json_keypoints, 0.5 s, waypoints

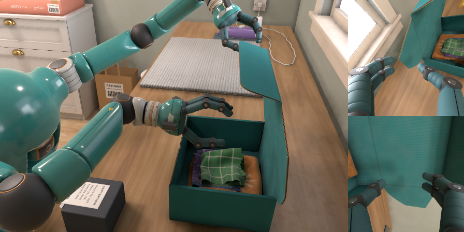R 697 -49 997, 99 7 -9, 9 2 100, 72, tips 0 -49 146, 12 40 147, -12 40 147. L 735 289 1084, 68 -49 -55, -74 -47 -49, 45, tips 0 32 145, 12 -30 147, -12 -31 147. Base. Camera 726 -640 1382, -20 83 -53, 97 23 0
{"right": {"points": [577.7, -57.7, 1008.0, 692.6, -49.5, 951.3, 701.0, -48.1, 1042.6], "thumb": [0.0, -49.1, 145.7], "index": [11.5, 39.6, 146.5], "middle": [-11.5, 39.6, 146.5]}, "left": {"points": [654.3, 348.0, 1149.7, 711.3, 273.7, 1067.9, 759.5, 304.2, 1099.8], "thumb": [0.0, 31.9, 145.4], "index": [11.5, -30.5, 146.5], "middle": [-11.5, -30.5, 146.7]}, "base": [0.0, 0.0, 0.000]}

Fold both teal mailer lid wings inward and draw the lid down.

{"right": {"points": [586.4, -114.9, 1057.4, 693.2, -106.9, 992.4, 711.2, -105.1, 1061.7], "thumb": [0.0, -36.0, 145.2], "index": [11.5, 27.9, 146.1], "middle": [-11.5, 27.8, 146.1]}, "left": {"points": [651.6, 343.0, 1141.6, 713.5, 269.8, 1062.4, 759.6, 301.1, 1096.3], "thumb": [0.0, 31.2, 145.4], "index": [11.5, -30.2, 146.5], "middle": [-11.5, -30.2, 146.7]}, "base": [-0.1, 0.0, 0.000]}
